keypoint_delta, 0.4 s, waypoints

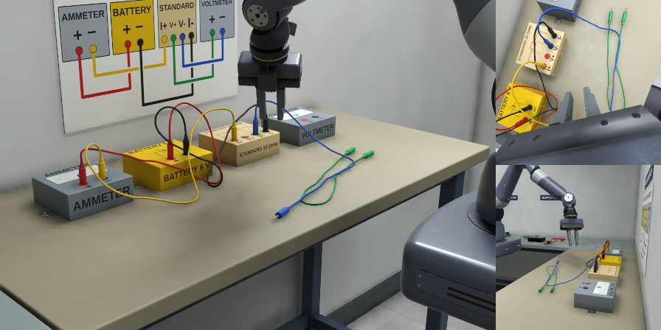R 47 330 1249, 6 93 37, 99 0 -16, 22. Camera 472, 0 33 94, 100 -1 0

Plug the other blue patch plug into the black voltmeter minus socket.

R523502478485517409480517391
